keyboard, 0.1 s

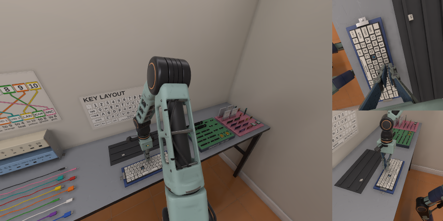R -116 670 483, 1 100 -1, -43 1 90, 7. Camera 716, 0 56 83, 100 0 0

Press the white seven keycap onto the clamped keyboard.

> f7
